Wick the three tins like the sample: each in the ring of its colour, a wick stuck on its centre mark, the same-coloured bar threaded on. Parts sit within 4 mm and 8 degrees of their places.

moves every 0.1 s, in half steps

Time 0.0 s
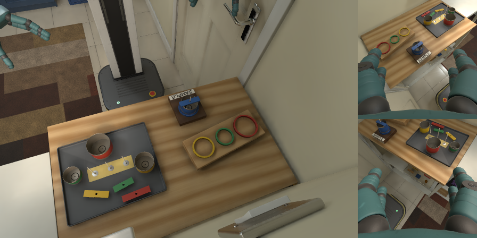C563 R402625364565564459444505418112t519434631i519566631m481566631r481434631e346599459 L538607397478561424405504531112t519566631i519434631m481434631r481566631e520610500

R501500502 L499500503
B503499496
B510496487
B520493473
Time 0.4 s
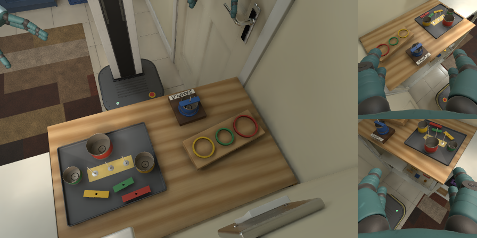C563 R399625363564564458442504419112t519434631i519566631m481566631r481434631e346599459 L535607394476561424406504533112t519566631i519434631m481434631r481566631e520610497

R498502495 L499500492 B530489459
B539485448
B546481438
B551479431
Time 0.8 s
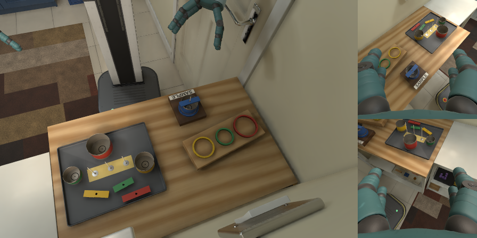C563 R379625351556565448429505430112t519434631i519566631m481566631r481434631e342599456 L519607359464561429412504548112t519566631i519434631m481434631r481566631e521610468

B554477425
B556476423
L497498503 B556476423
B554477426
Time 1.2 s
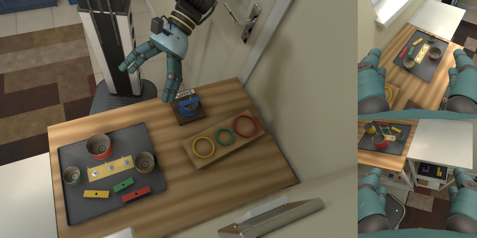C563 R351624344543564437415504447112t519434631i519566631m481566631r481434631e337599452 L489606320449560439425504566112t519566631i519434631m481434631r481566631e514610424

B550478431
B544482440
B538485450
B529489461
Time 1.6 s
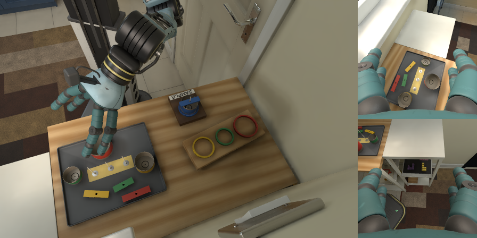C563 R324626339532565431408505462112t519434631i519566631m481566631r481434631e330599449 L456607292440561449438504578112t519566631i519434631m481434631r481566631e500610389

B519493474
B508498488
hold
R497504497
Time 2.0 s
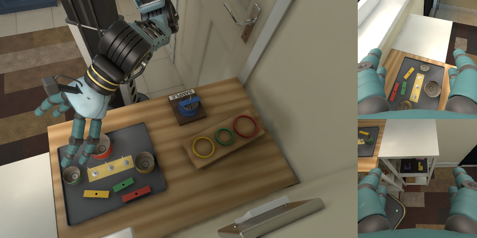C563 R322624341529564429406505465112t519434631i519566631m481566631r481434631e329599449 L452606290438561451440504580112t519566631i519434631m481434631r481566631e495610381

hold
hold
hold
hold
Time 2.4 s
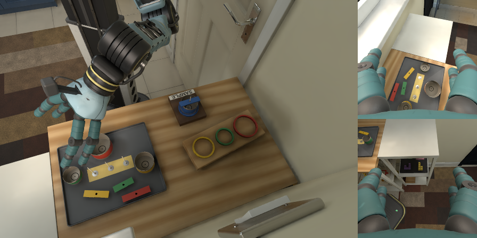C563 R321625340529565429406505465112t519434631i519566631m481566631r481434631e329599449 L451606289438561451440504580112t519566631i519434631m481434631r481566631e495610381

hold
hold
hold
hold
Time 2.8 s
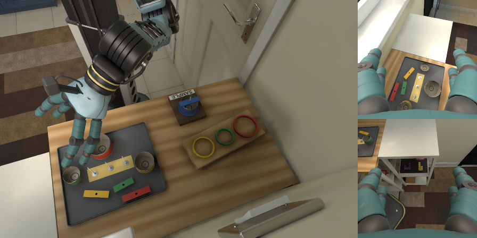C563 R321625340529564429406505465112t519434631i519566631m481566631r481434631e329599449 L452606290438561451440504580112t519566631i519434631m481434631r481566631e495610381

L489516496501500497500t500497500i500504500m500504500r500496500
L482532495503502497500t500488500i500512500m500512500r500488500
L470558492507504490500t500488500i500512500m500512500r500488500
L460578489512506484500t500489500i500511500m500511500r500489500
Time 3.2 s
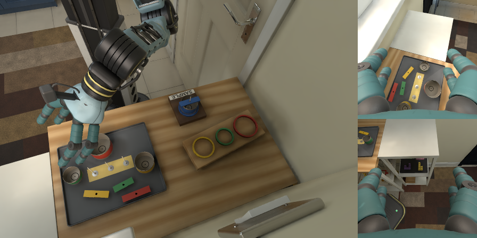C563 R321625340529564429406505465112t519434631i519566631m481566631r481434631e329599449 L449612289439564453441504581093t519554631i519445631m481445631r481555631e495610381

L452598486516506477500t500489500i500511500m500511500r500489500
L447612484520508471500t500489500i500511500m500511500r500489500
L445620485521510469500t500489500i500511500m500511500r500489500
L446624487523510468500t500490500i500511500m500511500r500489500
